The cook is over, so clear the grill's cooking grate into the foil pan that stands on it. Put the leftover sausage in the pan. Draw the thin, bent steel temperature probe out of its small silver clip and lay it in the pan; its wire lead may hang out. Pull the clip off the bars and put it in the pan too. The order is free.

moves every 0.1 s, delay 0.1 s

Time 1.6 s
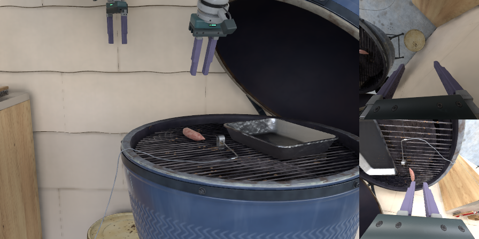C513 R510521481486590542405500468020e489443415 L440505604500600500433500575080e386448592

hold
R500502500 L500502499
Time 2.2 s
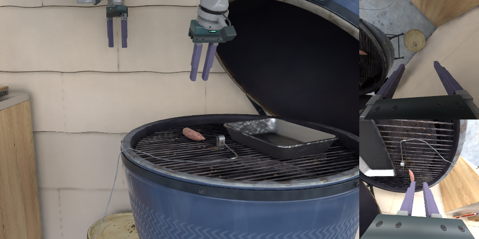C513 R510525481486590542405500468020e488447415 L440510604500600500433500575080e386450592

R500525500e501521501 L500524500e500521499
R500522500e501520501 L500522500e500520500
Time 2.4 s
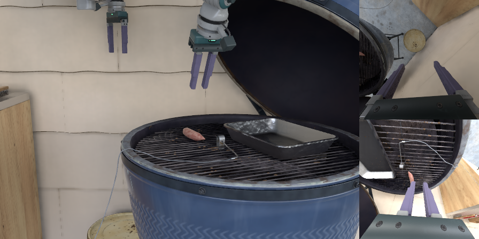C513 R510531481485589542405500468020e488452415 L440515603500600500433500575080e386455592

R500520500e500520500 L500520500e500520500
R500518500e500519500 L500518500e499519500
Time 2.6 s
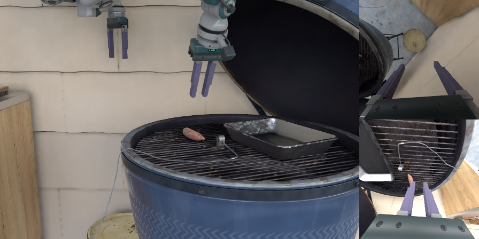C513 R510535481485589542405500468020e489456416 L440520604500600500433500575080e386460591

R500519500e500519500 L500519500e500519500
R500518500e500518500 L500518500e500519500
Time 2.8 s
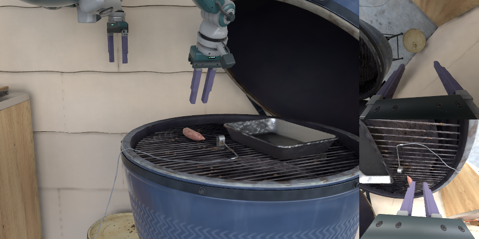C513 R510540481485590542405500468020e488460416 L440524604500600500433500575080e386464591

R500519500e500519500 L500519500e500519500
R500519500e500520500 L500519500e500519500
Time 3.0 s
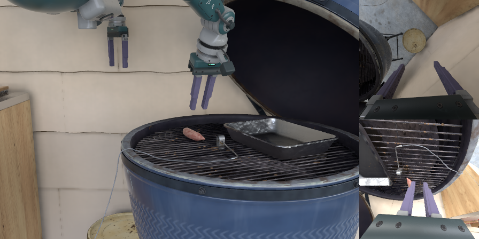C513 R510544481486590542405500468020e488464416 L440528604500600500433500575080e386468591

R501518500e500519500 L500518500e500518501
R500520500e500520500 L500519500e500520500
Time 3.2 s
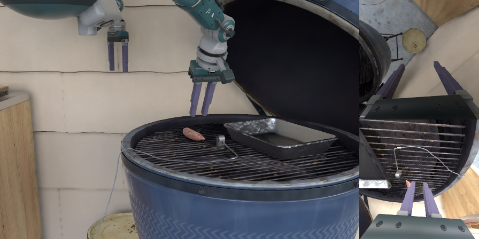C513 R510548481486590542405500468020e488468416 L440532604500600500433500575080e386472591

R500519500e500519500 L500519500e500520500
R500518500e500518499 L500518500e500519500
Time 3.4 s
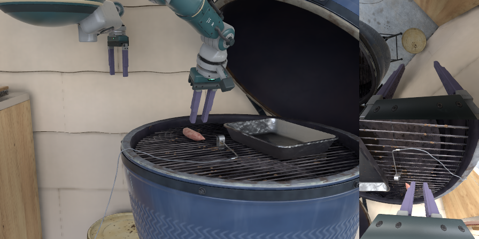C513 R510552481485590542405500468020e488473416 L440536604500600500433500575080e386476592

R500515500e500517498 L500515500e500518501
R500509500e499512499 L500509500e500512501
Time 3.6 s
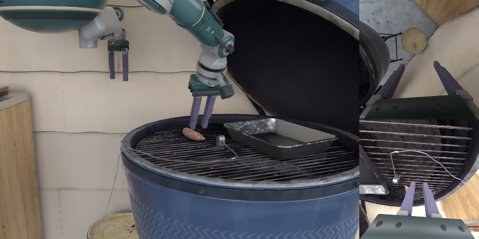C513 R510556481486590542405500468020e488477415 L440540604500600500433500575080e386480592

hold
R500500500
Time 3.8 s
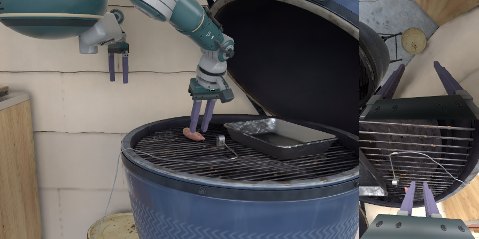C513 R510557481485590542405500468020e488480415 L440541604500600500433500575080e386484592

hold
hold
L500500500
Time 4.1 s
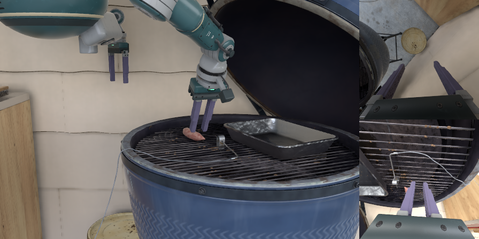C513 R510557481486590542405500468020e488480415 L440541604500600500433500575080e386483592

R500500500
L500502500
Re499503498 L500506500e500505500
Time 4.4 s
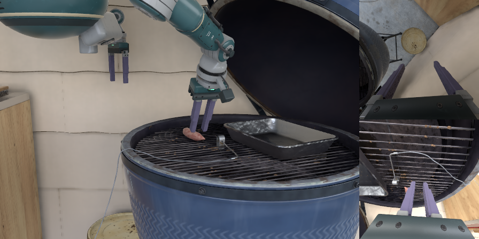C513 R510557481486590542405500468020e488480415 L440541604500600500433500575080e386483592

Re498506497 L500509500e500509500
R500499500e497509497 L500510500e500512500
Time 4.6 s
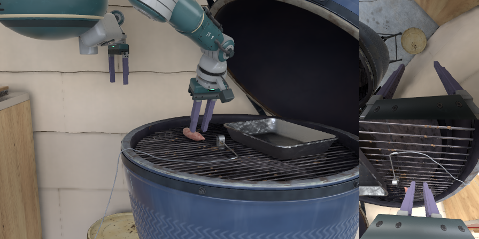C513 R510557481486590542405500468020e488480415 L440543604500600500433500575080e386484592

Re496512497 L500512500e500513500
Re496515497 L500515500e500515500
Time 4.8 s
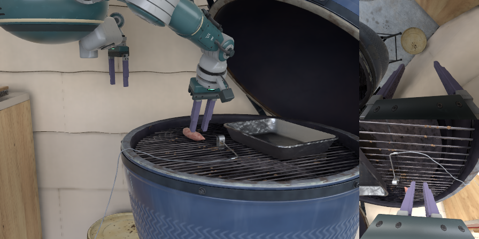C513 R510557481486590542405500468020e488482414 L440545604500600500433500575080e386487592

Re496517497 L500517500e500517500
Re496518497 L500518500e500518500
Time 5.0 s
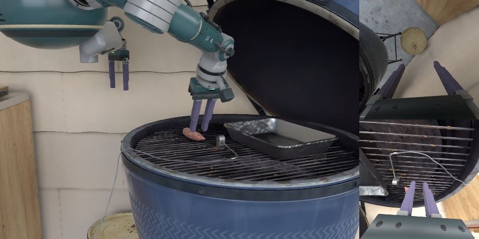C513 R510557481486590542405500468020e487485414 L440549604500600500433500575080e386490592

Re496520497 L500519500e500519500
Re496521498 L500521500e500520500
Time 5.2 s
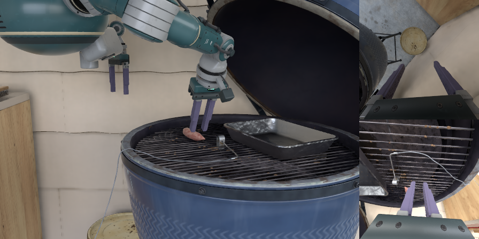C513 R510557481486590542405500468020e485489413 L440553604500600500433500575080e386494592

R500500501500500500500e497520498 L500522500e500521500
Re499520499 L500522500e500521500
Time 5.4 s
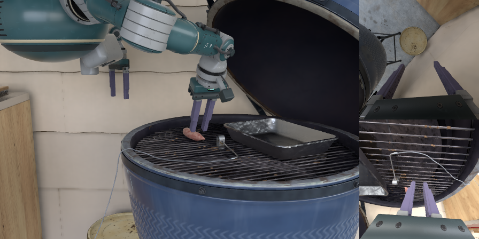C513 R510557481486590542405500468020e484494412 L440558604500600500433500575080e386498592

Re499521499 L500522500e500522500
Re500521499 L500521500e500522500
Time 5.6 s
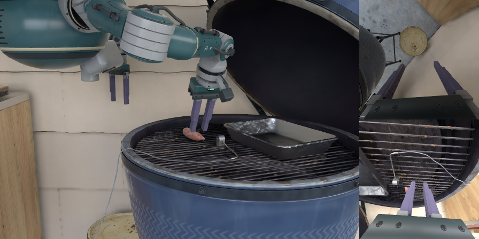C513 R510557481486590542405500468020e484498412 L440562604500600500433500575080e386503592

Re500520500 L500521500e500522500
Re501519500 L500520500e500520500
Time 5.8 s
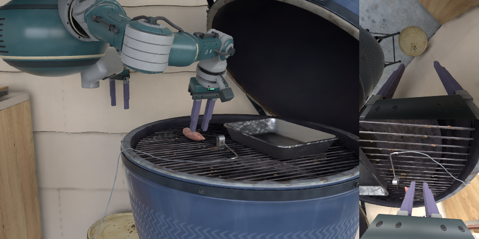C513 R510557481486590542405500468020e484502412 L440567604500600500433500575080e386507592

Re502518501 L500519500e500519500
R500501500e503517501 L500517500e500519500
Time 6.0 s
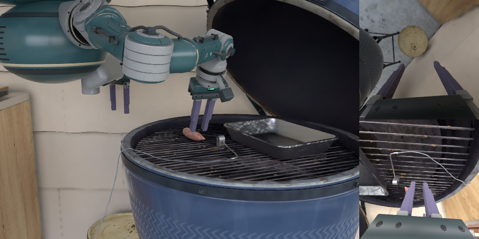C513 R510557481486590542405500468020e484507412 L440570604500600500433500575080e386512592

Re503515501 L500515500e500517500
Re502512501 L500513500e500513500
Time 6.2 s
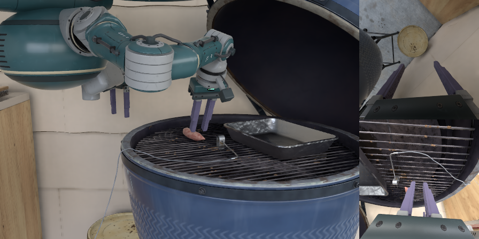C513 R510557481486590542405500468020e484510412 L440574604500600500433500575080e386516592

Re502509501 L500511500e500510500
Re502507501 L500509500e500508500
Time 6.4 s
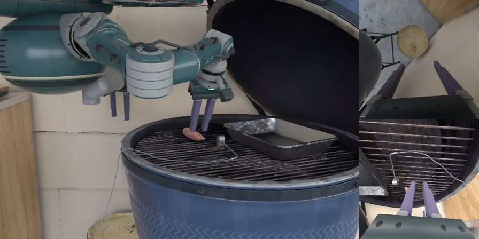C513 R510557481486590542405500468020e485513412 L440577604500600500433500575080e386519592

R500501500 L500506500e500506500
L500503500
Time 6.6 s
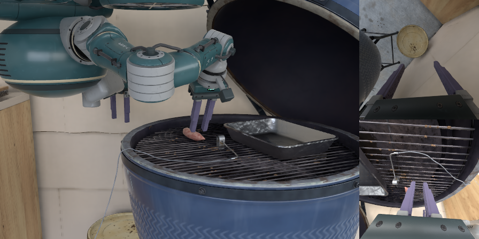C513 R510557481486590542405500468020e485515412 L440579603500600500433500575080e386521592

hold
hold
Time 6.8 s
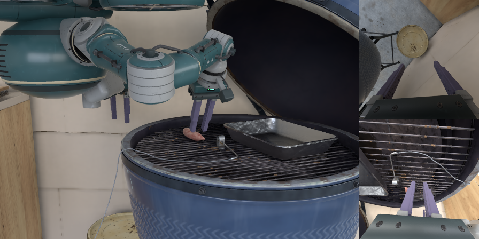C513 R510557481486590542405500468020e485516412 L440579604500600500433500575080e386522592

R503502501
R521507506
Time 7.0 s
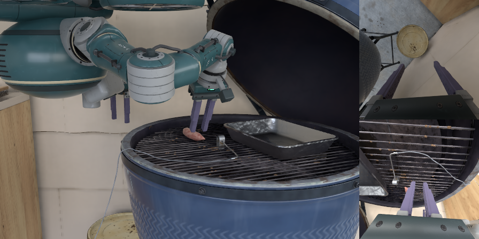C513 R510557481486590542405500468020e485516412 L440579604500600500433500575080e386522592

R540513512
R548515514500500500500
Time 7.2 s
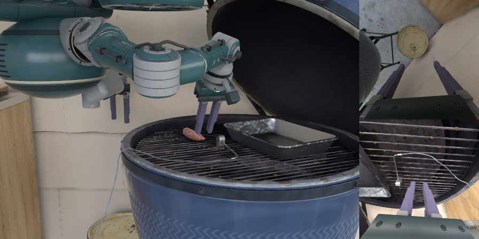C513 R515559483485590542405499468020e488513414 L440580603500600500433500575080e386522592

R545515512
R531510507
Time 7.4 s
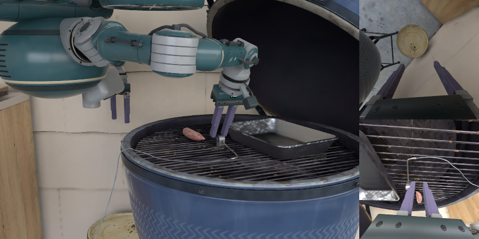C513 R525562486484589542406499467020e495506418 L440580603500600500433500575080e386522592

R515504503
R505502501
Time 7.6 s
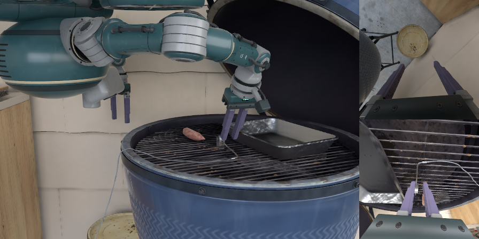C513 R531564487485590542405499467020e500499424 L440580604500600500433500575080e386522592

hold
hold
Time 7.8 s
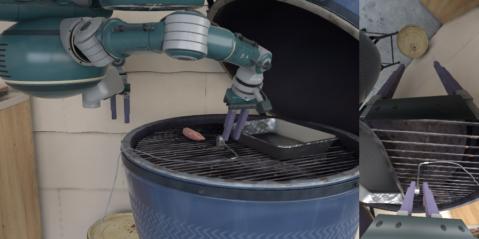C513 R531564487485590542405499467020e501498425 L440580603500600500433500575080e386522592

R501500501
hold
hold
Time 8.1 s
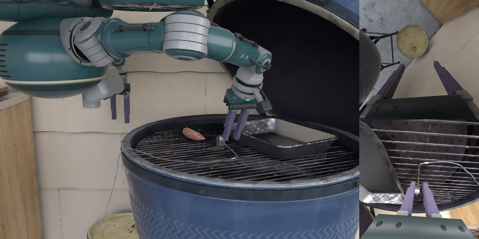C513 R532564487485590542405500468020e501498425 L440580603500600500433500575080e386522592

hold
R500511502500499500500
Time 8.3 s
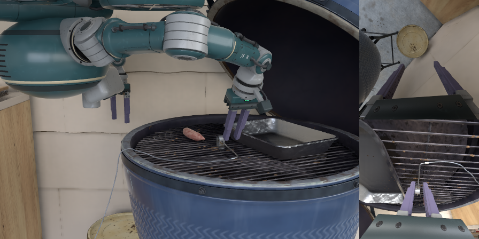C513 R532564487485590542405500468020e501498425 L440580603500600500433500575080e386522592

R501521504500498499500
R502522503
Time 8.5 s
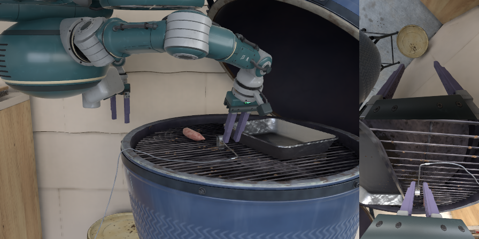C513 R532567488485590542406500467020e502498426 L440580603500600500433500575080e386522592

R501515501
R501508500500500500500
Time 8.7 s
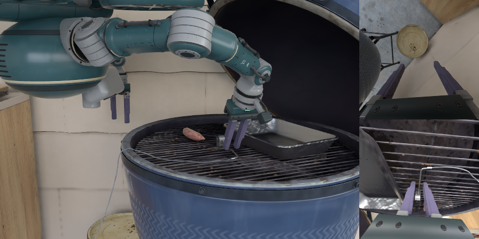C513 R532572488485590542406500466020e503497428 L440580604500600500433500575080e386522592

hold
hold
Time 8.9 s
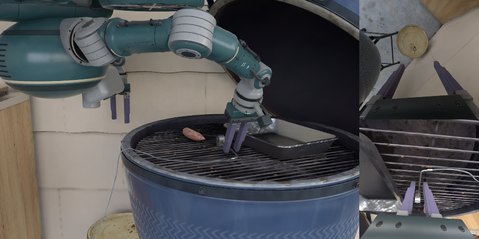C513 R532573488485590542406500466020e504497429 L440580603500600500433500575080e386522592

R500500500500500500497
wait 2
R500500500500500500496
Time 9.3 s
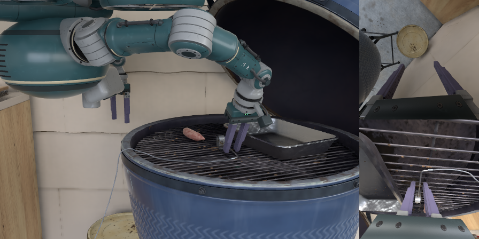C513 R532573488485590542406500466020e504497429 L440580603500600500433500575080e386522592

hold
R500500500500500500497
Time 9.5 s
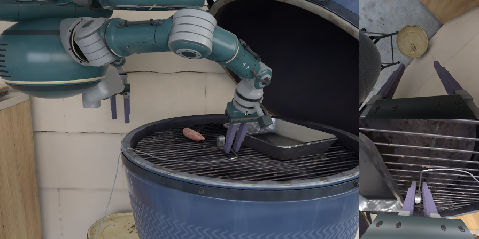C513 R532573488485590542406500466016e504497429 L440580603500600500433500575080e386522592

hold
R500500500500500500497
